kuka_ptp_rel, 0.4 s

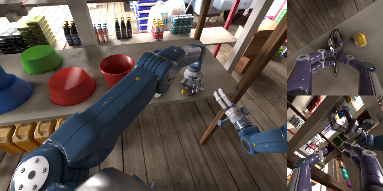R joints 111 -11 88 143 -78 146, 704 18 804, 68 73 6, -59 49 64, 39, tips 0 -29 145, 12 27 146, -12 27 146. L joints 105 -4 35 10 -64 -78, 737 155 722, 9 -14 -99, -21 97 -16, 2, tips 0 11 129, 12 -8 131, -12 -8 131. Torso joints 528. Camera 139 47 1288, 53 40 -75, 59 -81 -1

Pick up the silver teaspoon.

R: PTP_REL {A1 -0.04, A2 0.01, A3 -0.06, A4 -0.01, A5 0.03, A6 0.02}
R: GRIP(39.2)
L: PTP_REL {A1 1.81, A2 -0.04, A3 0.92, A4 0.07, A5 -0.71, A6 0.10}
L: GRIP(0.0)
